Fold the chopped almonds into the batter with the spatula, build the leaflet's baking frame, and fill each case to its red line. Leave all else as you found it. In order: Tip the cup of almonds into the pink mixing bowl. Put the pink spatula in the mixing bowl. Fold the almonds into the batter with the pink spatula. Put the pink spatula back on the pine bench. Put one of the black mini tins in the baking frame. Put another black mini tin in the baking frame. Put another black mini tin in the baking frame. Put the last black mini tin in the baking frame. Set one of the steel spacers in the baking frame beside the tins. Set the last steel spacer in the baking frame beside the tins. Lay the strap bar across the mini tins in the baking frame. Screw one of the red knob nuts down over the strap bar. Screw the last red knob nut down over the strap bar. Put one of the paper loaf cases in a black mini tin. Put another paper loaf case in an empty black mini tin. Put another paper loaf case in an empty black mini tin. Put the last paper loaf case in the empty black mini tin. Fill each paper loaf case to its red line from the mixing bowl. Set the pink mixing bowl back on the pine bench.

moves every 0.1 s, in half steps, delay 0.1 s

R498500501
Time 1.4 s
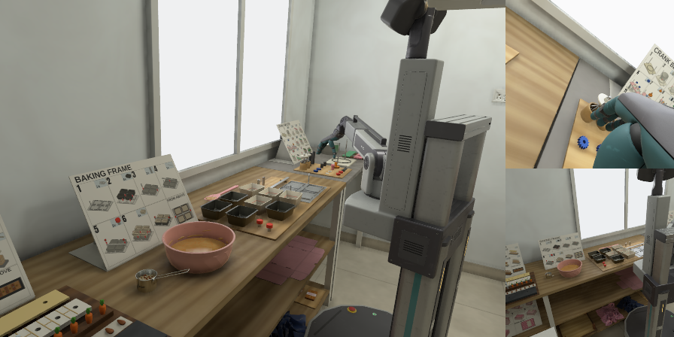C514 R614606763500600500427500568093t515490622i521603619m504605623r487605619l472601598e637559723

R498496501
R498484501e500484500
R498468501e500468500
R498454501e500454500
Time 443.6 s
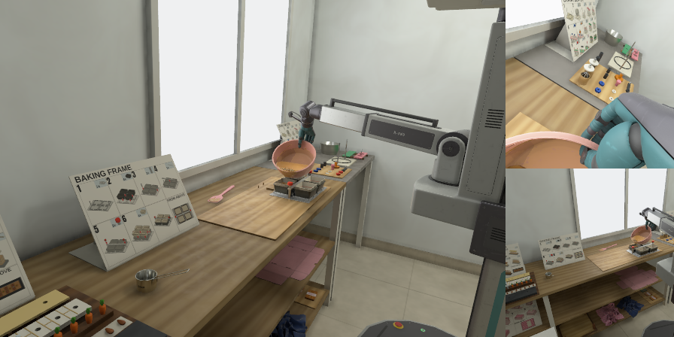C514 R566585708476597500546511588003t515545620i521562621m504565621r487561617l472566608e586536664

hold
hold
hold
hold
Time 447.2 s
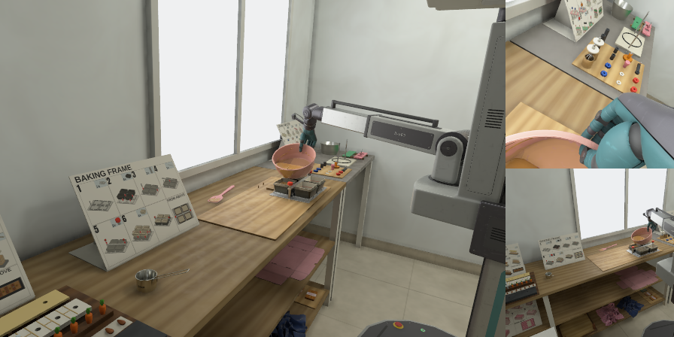C514 R569591711468594486548529583003t516545619i521562621m504565621r488561617l472566608e591538675

R581488456
R589496450495500502500
R582498454
R551502468501500497500
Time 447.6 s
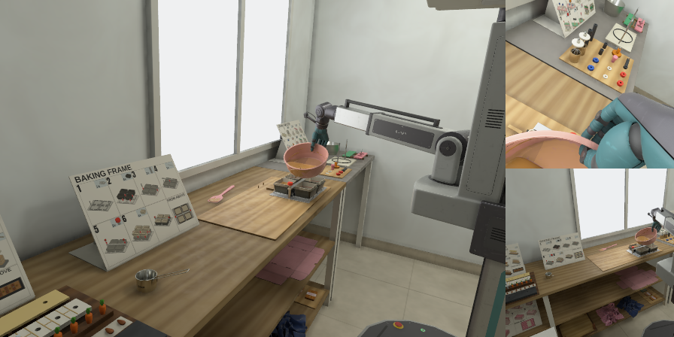C514 R587588701467593486548530582003t516545619i521562621m504565621r488561617l472566608e610537663

R515502480506500495500
R493490485512500492500
R489478485514500492500
R491470484514500492500
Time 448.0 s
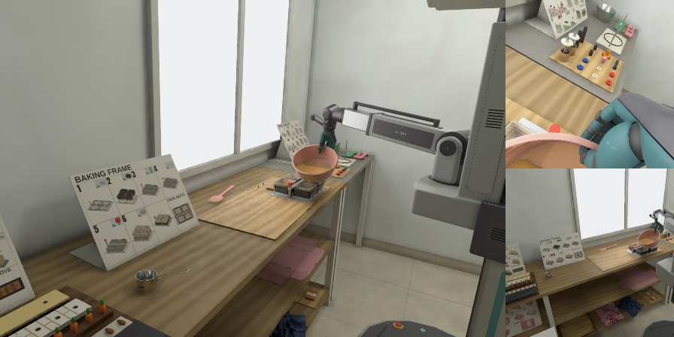C514 R591589697471595493549521585003t516545620i521561621m504564621r488561617l472566608e610538656

R492470486514500492500
R492472488512500492500
R493478490510500493500
R497484493
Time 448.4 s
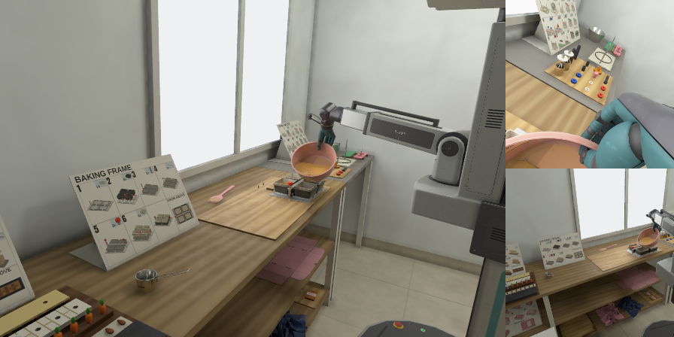C514 R589583694480598507550504586003t516545620i521561621m504564621r488561617l472566608e605537646

R498492496498500501500r501495498
R500494500497500503500
R500496500
R502494499496500502500
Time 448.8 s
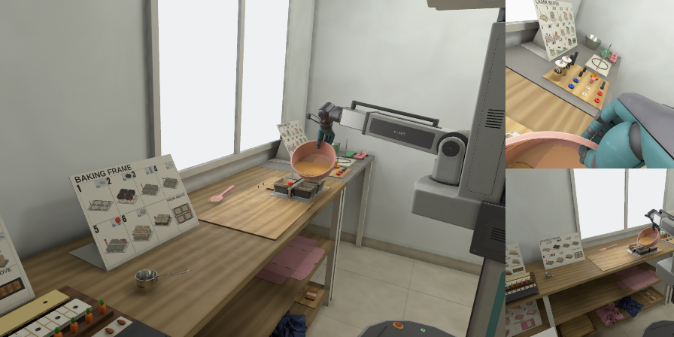C514 R589582694481598510550501587003t516545620i521561621m504564621r488560617l472566608e605537645

R500494500498500501500
R500494500
hold
R500496500496500502500
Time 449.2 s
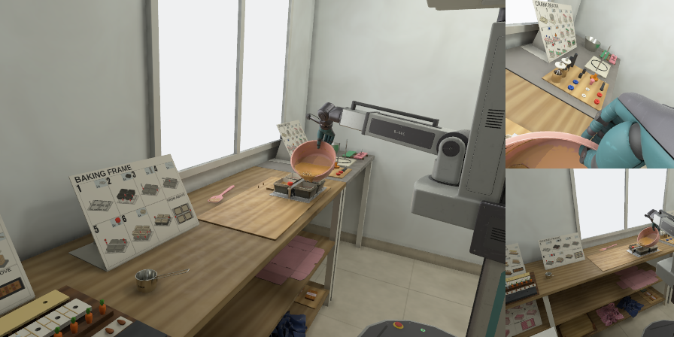C514 R589582693481598512550499587003t516545620i521561621m504564621r488560617l472566608e604537644

R500494500
R499494498496500502500
R501494497498500501500
R502494499
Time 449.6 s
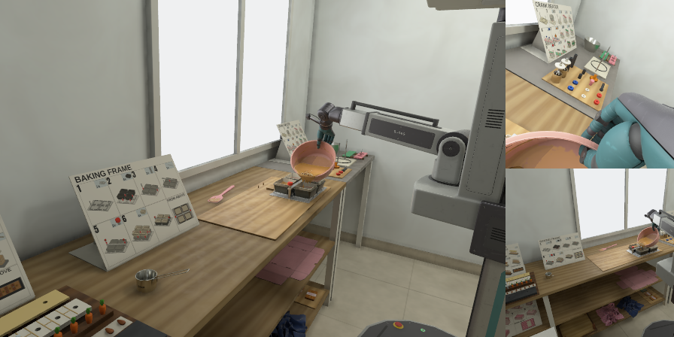C514 R588582693482598512550499587003t516545620i521561621m504564621r488560617l472566608e604537644

R500492500
R500492500496500502500
hold
R502494499
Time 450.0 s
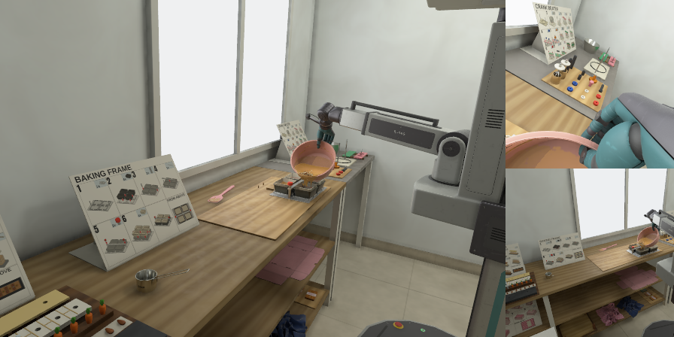C514 R588581693483598513550497587003t516545620i521561621m504564621r488560617l472566608e604537643

R500494500496500502500
hold
hold
hold
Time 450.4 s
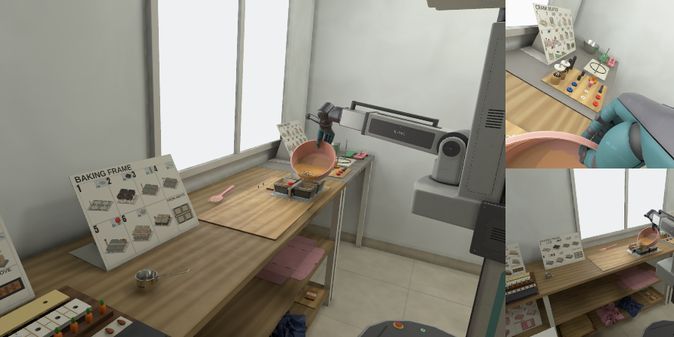C514 R588581693483598514550497587002t516545620i521561621m504564621r488560617l472566608e604537643

hold
hold
R501496502
Rt503520490r500497499
